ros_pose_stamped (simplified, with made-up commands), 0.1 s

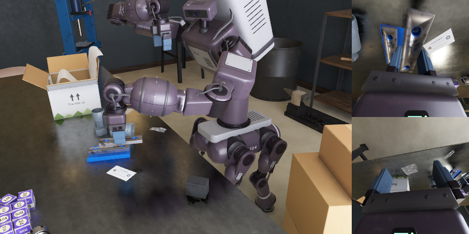R 459 8 296, 0 0 -100, 0 100 0, 94. L 803 374 87, 0 0 -100, 34 94 0, 38. Camera 1031 1315 602, -39 -82 -43, -89 45 -4
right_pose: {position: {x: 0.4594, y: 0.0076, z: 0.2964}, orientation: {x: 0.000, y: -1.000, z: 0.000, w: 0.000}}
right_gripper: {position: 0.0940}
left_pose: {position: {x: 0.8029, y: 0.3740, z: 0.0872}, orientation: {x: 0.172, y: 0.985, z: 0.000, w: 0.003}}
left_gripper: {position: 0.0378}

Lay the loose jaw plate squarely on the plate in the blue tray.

right_pose: {position: {x: 0.4590, y: 0.0078, z: 0.2963}, orientation: {x: 0.000, y: -1.000, z: 0.000, w: 0.001}}
left_pose: {position: {x: 0.8118, y: 0.3519, z: 0.0842}, orientation: {x: 0.173, y: 0.985, z: 0.000, w: 0.003}}
left_gripper: {position: 0.0000}
